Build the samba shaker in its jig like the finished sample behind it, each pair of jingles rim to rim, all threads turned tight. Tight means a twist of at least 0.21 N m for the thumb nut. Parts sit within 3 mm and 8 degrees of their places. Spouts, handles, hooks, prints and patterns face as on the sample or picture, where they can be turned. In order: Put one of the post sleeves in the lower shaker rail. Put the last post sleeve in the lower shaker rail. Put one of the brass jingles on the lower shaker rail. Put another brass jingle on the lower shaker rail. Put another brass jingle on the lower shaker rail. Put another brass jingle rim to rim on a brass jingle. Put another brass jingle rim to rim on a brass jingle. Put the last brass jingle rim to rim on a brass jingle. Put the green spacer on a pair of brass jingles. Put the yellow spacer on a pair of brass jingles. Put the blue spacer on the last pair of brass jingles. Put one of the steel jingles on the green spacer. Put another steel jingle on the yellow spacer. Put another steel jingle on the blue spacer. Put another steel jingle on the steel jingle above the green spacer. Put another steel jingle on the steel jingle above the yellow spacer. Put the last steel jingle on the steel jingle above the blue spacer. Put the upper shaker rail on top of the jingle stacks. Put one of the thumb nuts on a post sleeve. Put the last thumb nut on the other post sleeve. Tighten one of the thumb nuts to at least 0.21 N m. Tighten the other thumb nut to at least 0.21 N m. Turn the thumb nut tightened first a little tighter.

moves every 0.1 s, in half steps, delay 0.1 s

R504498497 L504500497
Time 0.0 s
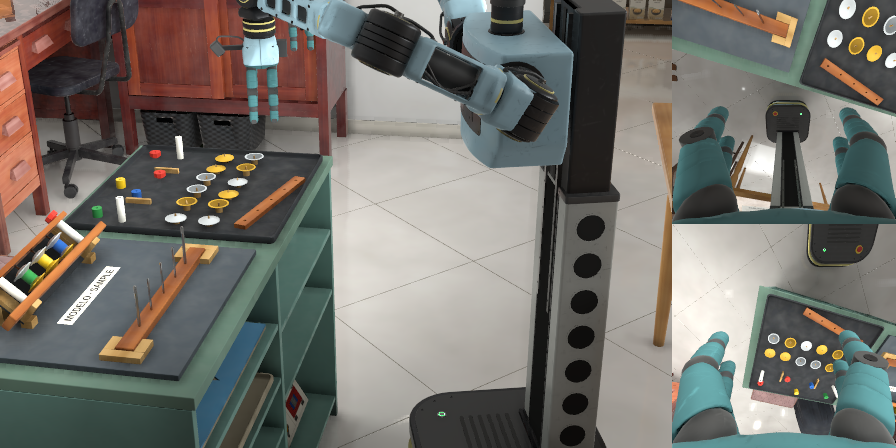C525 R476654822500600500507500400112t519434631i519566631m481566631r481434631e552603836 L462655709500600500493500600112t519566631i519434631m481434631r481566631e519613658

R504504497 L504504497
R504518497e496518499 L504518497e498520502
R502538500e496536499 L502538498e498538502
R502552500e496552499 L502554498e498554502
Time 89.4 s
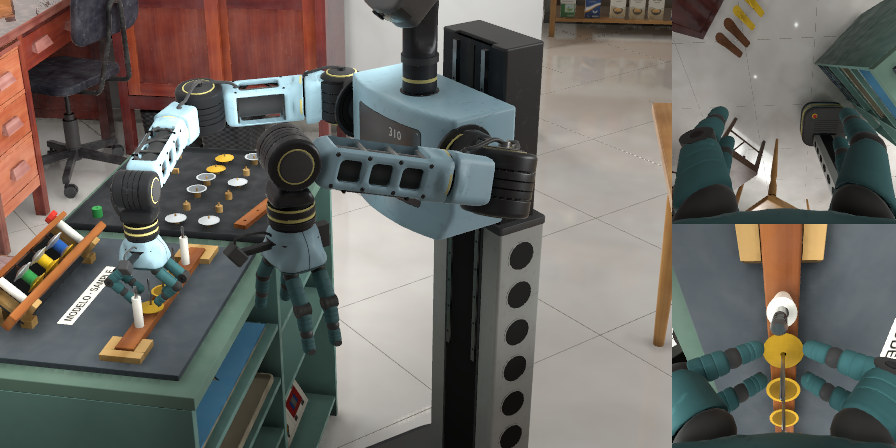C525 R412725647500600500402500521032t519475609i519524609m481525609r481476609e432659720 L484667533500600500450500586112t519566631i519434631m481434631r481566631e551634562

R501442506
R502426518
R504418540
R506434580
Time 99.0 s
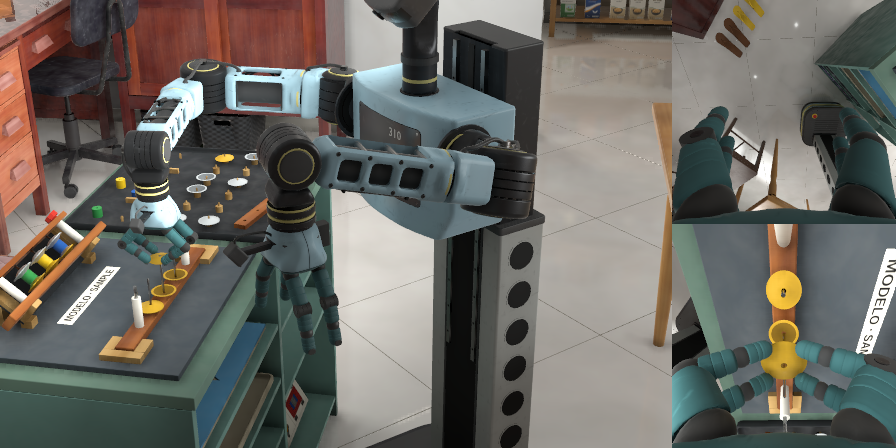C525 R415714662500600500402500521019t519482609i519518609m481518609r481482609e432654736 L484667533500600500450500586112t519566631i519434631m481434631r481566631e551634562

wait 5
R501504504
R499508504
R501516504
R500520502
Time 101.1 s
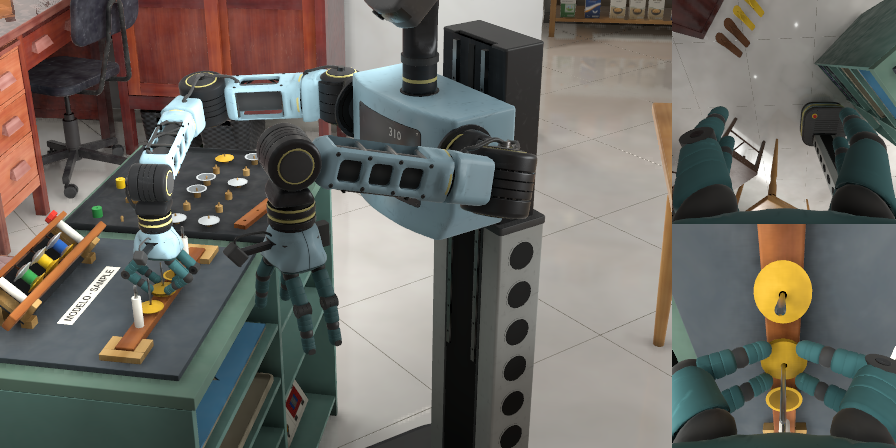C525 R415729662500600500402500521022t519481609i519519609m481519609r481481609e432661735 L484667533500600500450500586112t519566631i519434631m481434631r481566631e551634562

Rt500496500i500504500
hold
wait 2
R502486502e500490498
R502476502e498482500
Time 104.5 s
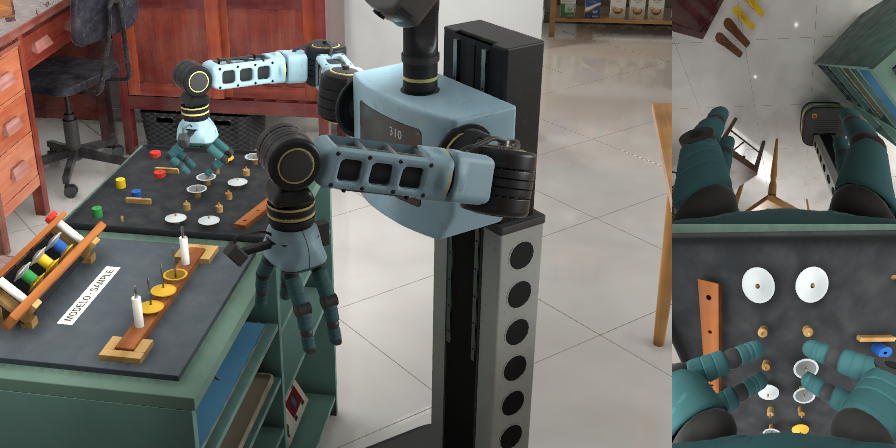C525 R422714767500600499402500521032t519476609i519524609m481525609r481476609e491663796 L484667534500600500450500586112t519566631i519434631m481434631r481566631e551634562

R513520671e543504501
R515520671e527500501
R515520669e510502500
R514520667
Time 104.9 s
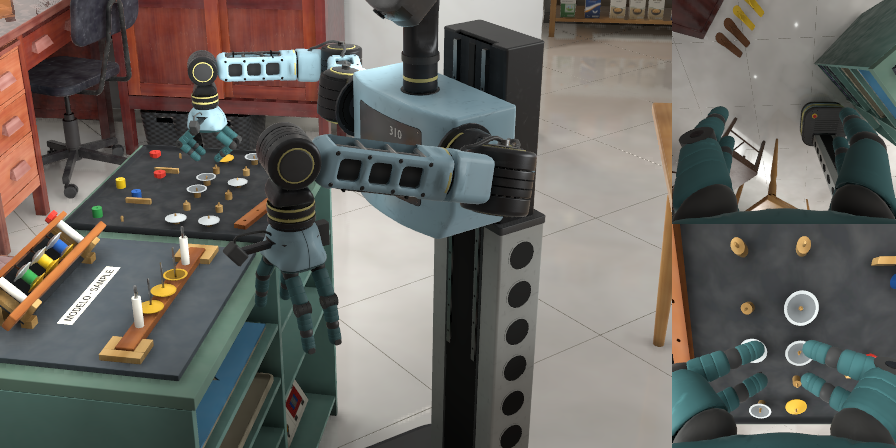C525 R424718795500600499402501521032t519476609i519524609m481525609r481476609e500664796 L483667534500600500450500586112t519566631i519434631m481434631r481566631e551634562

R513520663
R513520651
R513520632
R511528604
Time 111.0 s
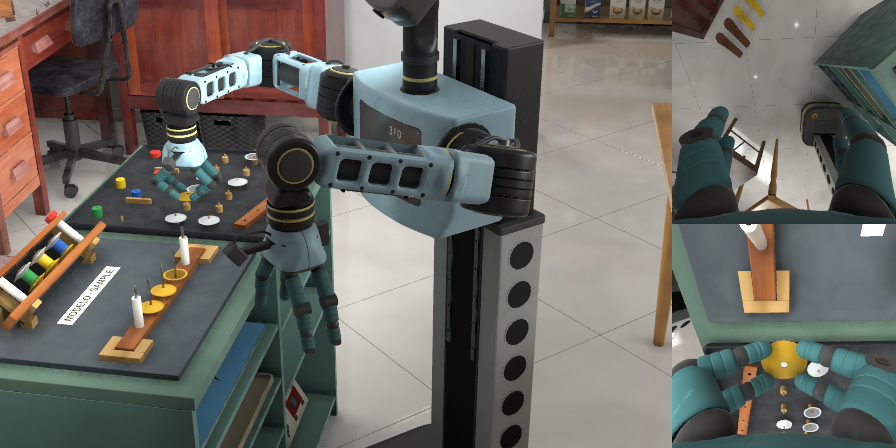C525 R421709718500600501402500521020t519482609i519518609m481518609r481482609e459657783 L483667534500600500450500586112t519566631i519434631m481434631r481566631e551634562

R495488340
R496494354e421476384
R498504372e439482392
R498520402
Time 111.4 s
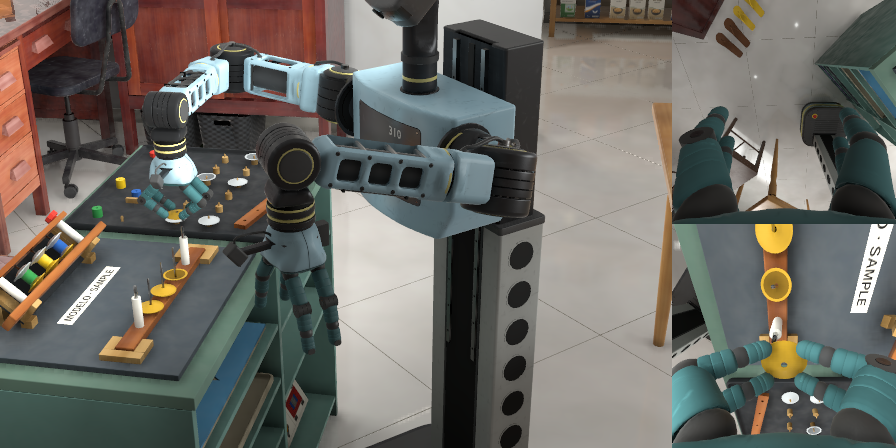C525 R419707691501600501402500521020t519482609i519518609m481518609r481482609e441654764 L483667534500600500450500586112t519566631i519434631m481434631r481566631e551634562

R498534433
R499538464
R499532484
R501520496
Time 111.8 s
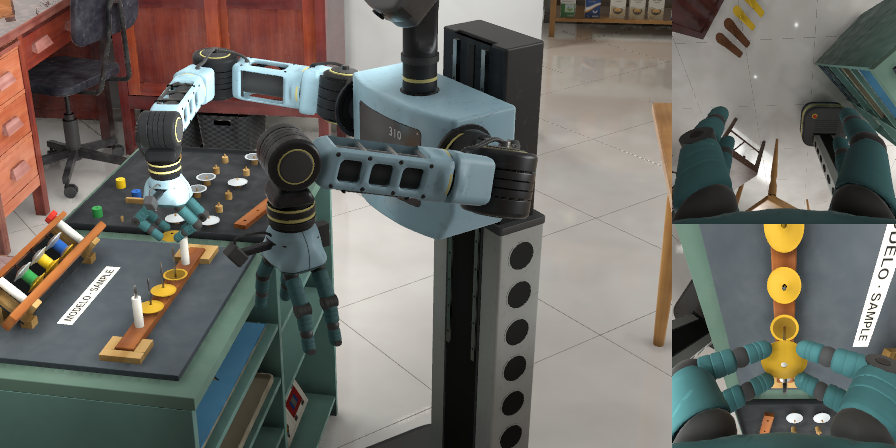C525 R419711677500600501402500521020t519482609i519518609m481518609r481482609e436653752 L484667533500600500450500586112t519566631i519434631m481434631r481566631e551634562

hold
hold
R500500502
hold
hold
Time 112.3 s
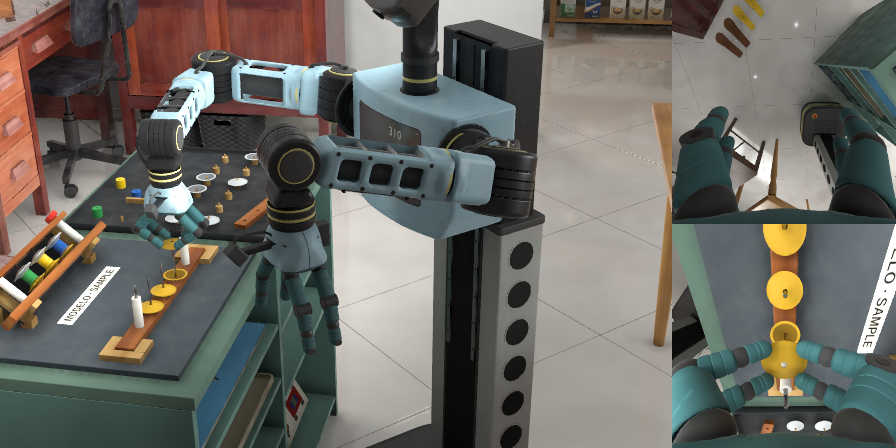C525 R419714677500600500402500521020t519482609i519518609m481518609r481482609e435654751 L484667533500600500450500586112t519566631i519434631m481434631r481566631e551634562

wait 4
R501504504
R499508506
R499514506
R501518504
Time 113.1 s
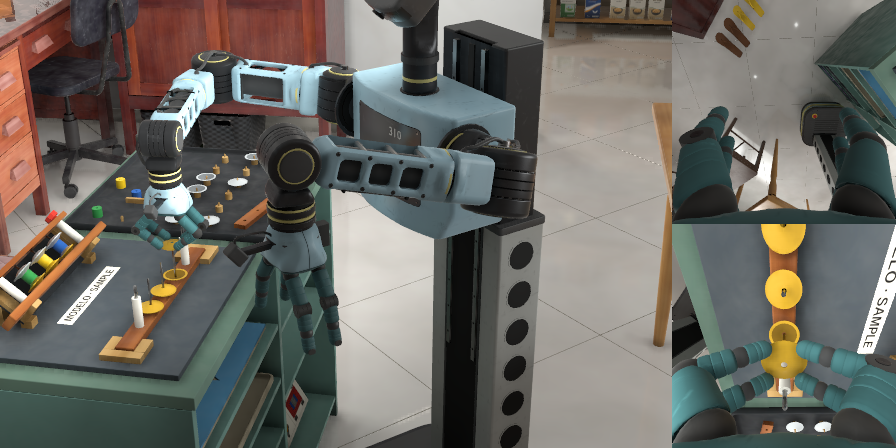C525 R419715677500600500402500521020t519482609i519518609m481518609r481482609e436654752 L484667533500600500450500586112t519566631i519434631m481434631r481566631e551634562

R502524502
R502526502
R502534502
R500542502
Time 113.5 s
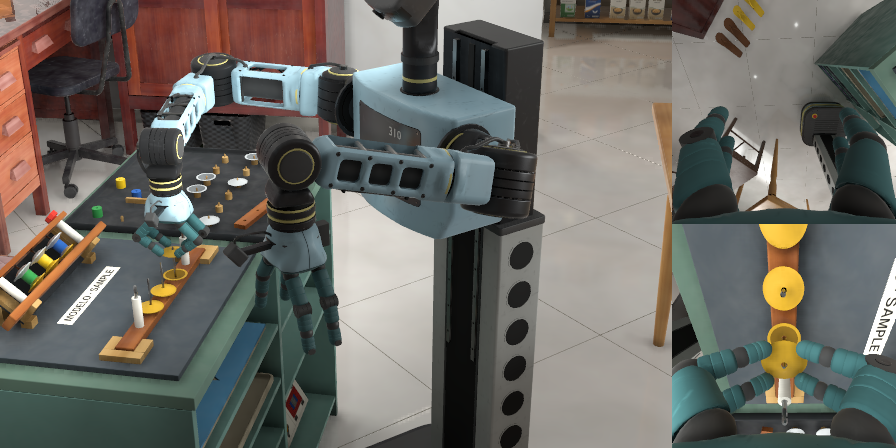C525 R419719677500600500402500521020t519482609i519518609m481518609r481482609e435656752 L483667533500600500450500586112t519566631i519434631m481434631r481566631e551634562

R500548502
R500548502
R502538502
R502524502i500497499
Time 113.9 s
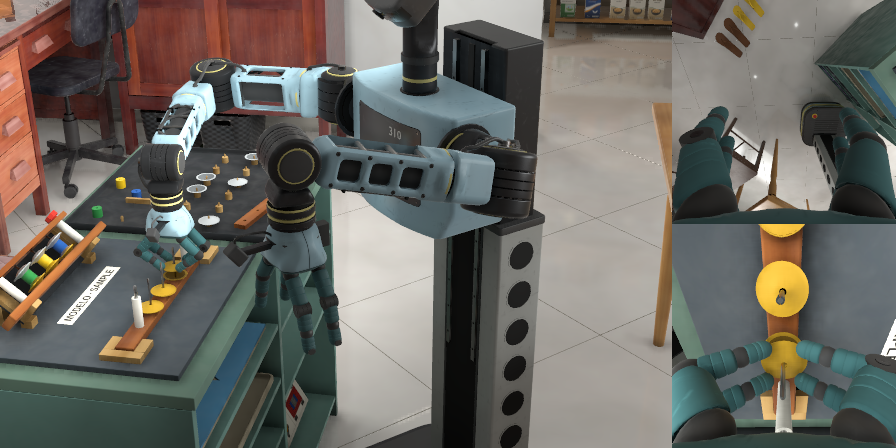C525 R418727677500600501402500521020t519482609i519518609m481518609r481482609e435658751 L484667533500600500450500586112t519566631i519434631m481434631r481566631e551634562

Rt500500499i500499499m500499499r500500499
Rt500496500i500503500m500503500r500496500
Rt500494500i500506500m500506500r500494500
Rt500494500m500507500r500494500
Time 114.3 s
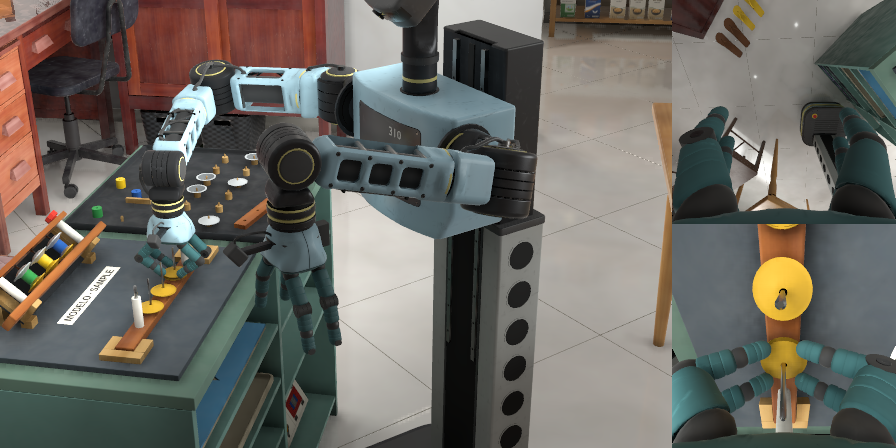C525 R419729677500600500402500521022t519480609i519519609m481519609r481481609e435660751 L484667534500600500450500586112t519566631i519434631m481434631r481566631e551634562

Rt500496500m500505500
Rm500502500
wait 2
R502488500
R502478500
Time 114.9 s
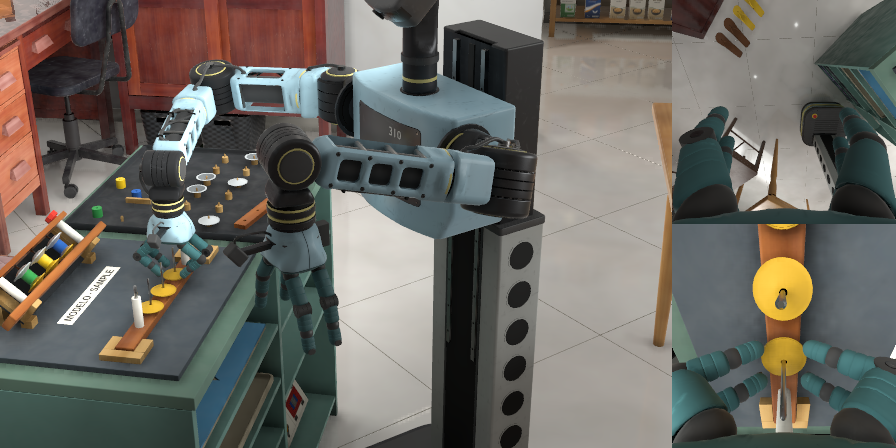C525 R419729677500600500402500521032t519475609i519524609m481524609r481476609e435660751 L483667534500600500450500586112t519566631i519434631m481434631r481566631e551634562

R500478502
R500486502
hold
hold
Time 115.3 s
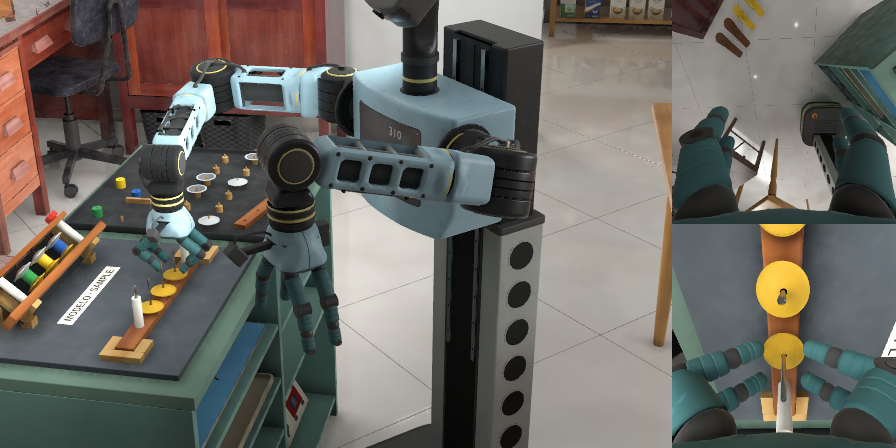C525 R419726677500600500402500521033t519475609i519524609m481524609r481476609e435659751 L484667534500600500450500586112t519566631i519434631m481434631r481566631e551634562

hold
Rt500499503i500502503m500502503r500498503
Rt500490513i500511513m500510513r500489513
Rt500476520i500526520m500526520r500474520
Rt500464518i500534519m500534519r500466519
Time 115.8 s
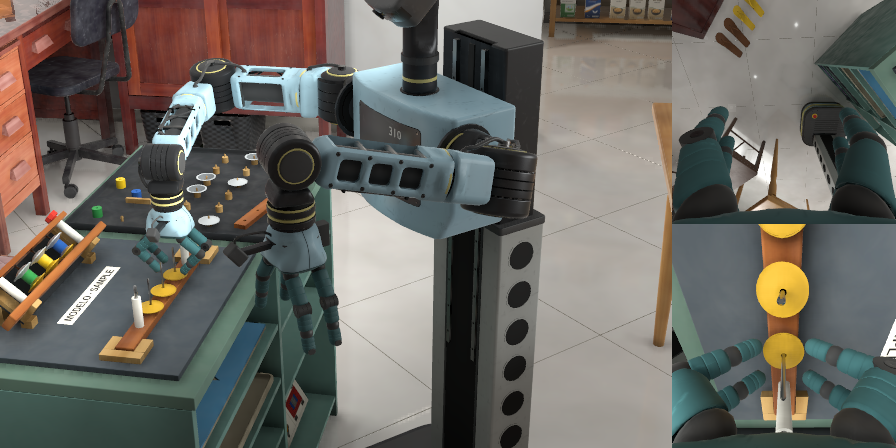C525 R418726677500600500402500521043t519470617i519529616m481529616r481471616e435659751 L483667534500600500450500586112t519566631i519434631m481434631r481566631e551634562

Rt500469511i500531512m500532512r500469512
Rt500481503i500518504m500518504r500482504
Ri500511500m500511500r500489500
Ri500505500
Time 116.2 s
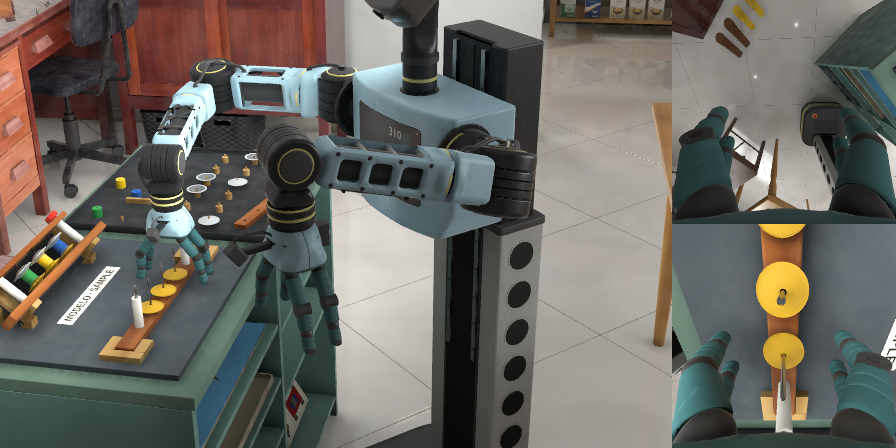C525 R418726677500600500402500521110t519435631i519562631m481562632r481438631e435659751 L483667534500600500450500586112t519566631i519434631m481434631r481566631e551634562

Rt500499500
R502496502t500512500i500488500m500488500r500512500
R502490502t500512500i500488500m500488500
R502478502i500489500m500488500r500512500
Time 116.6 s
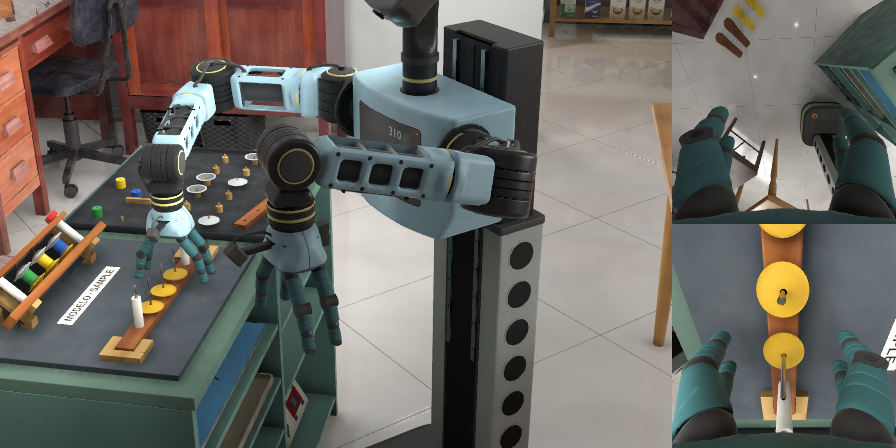C525 R419725677500600500402500521105t519440632i519561632m481561632r481439631e435659751 L483667534500600500450500586112t519566631i519434631m481434631r481566631e551634562

R500466502t500510499i500490499m500490499r500511499
R500452502t500511500i500489500m500489500r500511500e500478500 Le496500501
R500440502t500511500i500489500m500489500r500512500
R500428502t500512500i500489500m500488500r500512500
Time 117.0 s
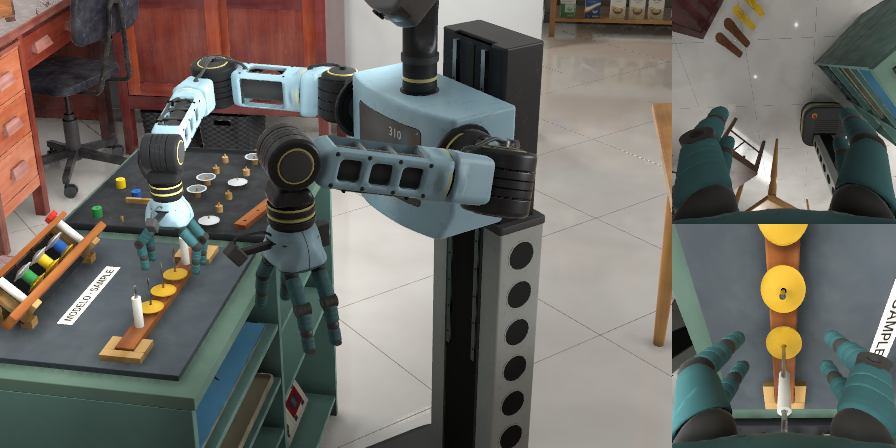C525 R418720677500600500402500521078t519454631i519548631m481548631r481453631e435657751 L483667534500600500450500586112t519566631i519434631m481434631r481566631e551634562

R502422502t500511500i500489500m500488500r500512500
R502422502t500511500i500489500m500488500r500512500
R502432502t500512500i500488500m500488500r500512500
R500444502t500511500i500488500m500488500r500512500
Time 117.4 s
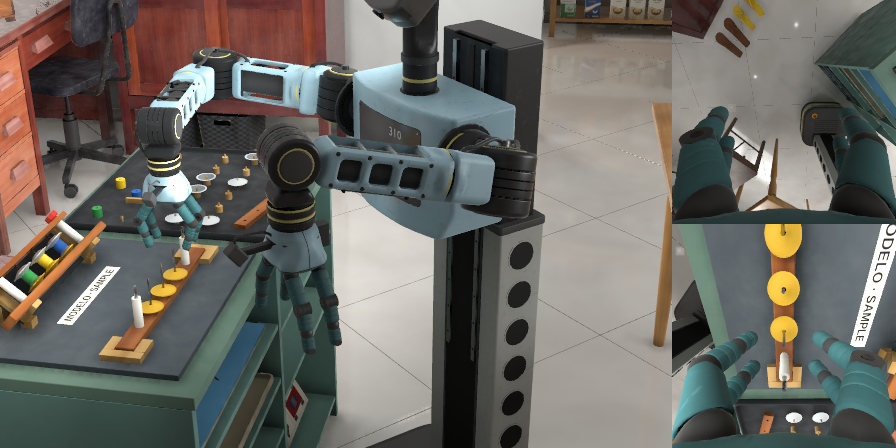C525 R419707677500600500402500521053t519467631i519536631m481535631r481466631e436653752 L484667534500600500450500586112t519566631i519434631m481434631r481566631e551634562

R500460502t500505500i500490500m500495500r500505500
R500474502t500504500i500494500m500495500r500505500
Rt500503499i500497499m500496499r500504499
Rt500507498i500493498m500491498r500509498
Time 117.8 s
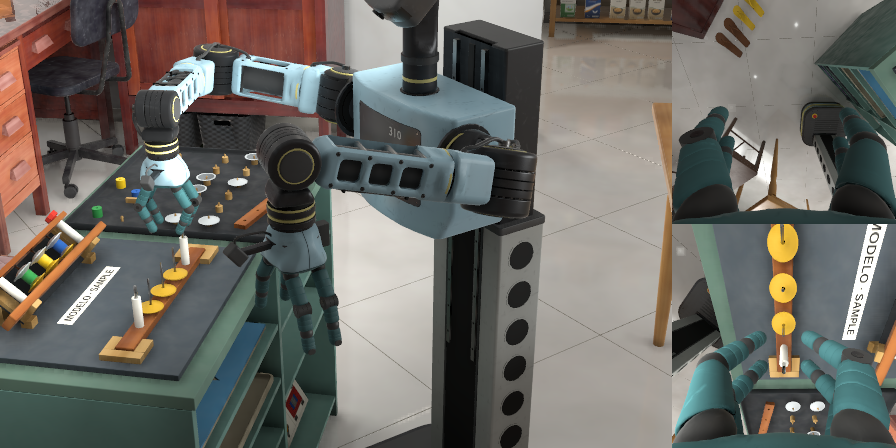C525 R418700677500600500402500521035t519475631i519526632m481527631r481474631e436650752 L483667534500600500450500586112t519566631i519434631m481434631r481566631e551634562

Rt500501500i500499500m500498500r500501500
hold
Rt500497501r500497501
Ri500501500 B499499501
B494493508
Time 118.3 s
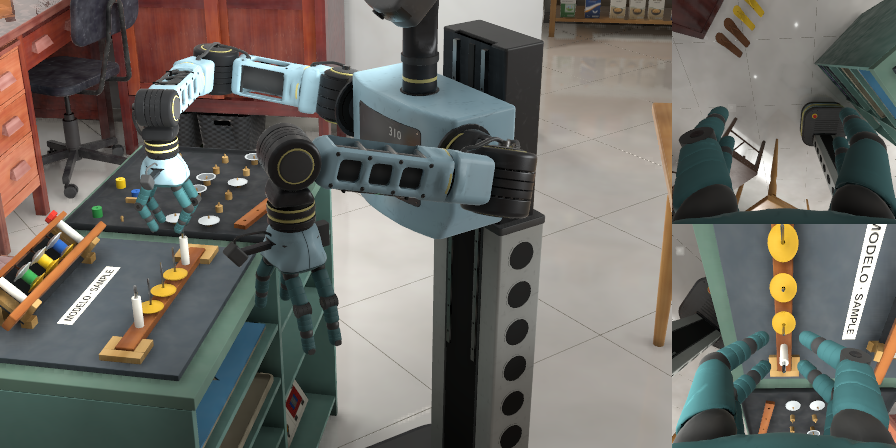C525 R418700677500600500402500521031t519477631i519524631m481524631r481476631e436650752 L484667534500600500450500586112t519566631i519434631m481434631r481566631e551634562

B485482521
R503498505 B476469536
B470460545
B468456549
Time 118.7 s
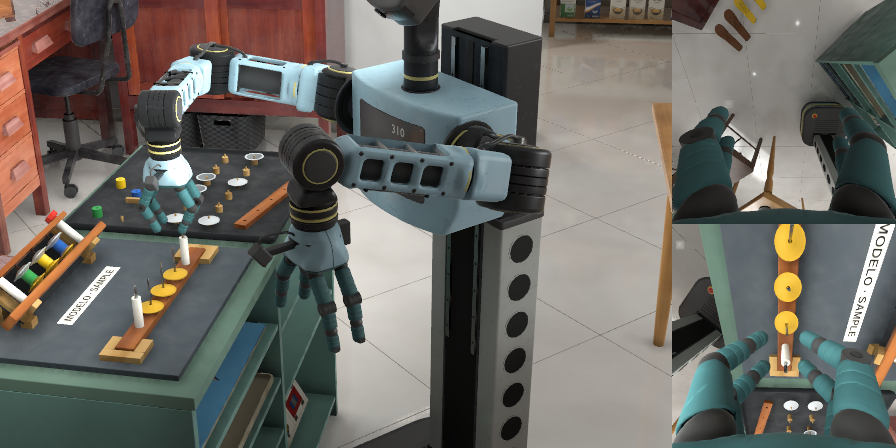C525 R420700678500600501401500515032t519476631i519524631m481524631r481476631e434650755 L493668538500600501445500583112t519566631i519434631m481434631r481566631e560634571

B469459546
B475467538
B484480524
hold
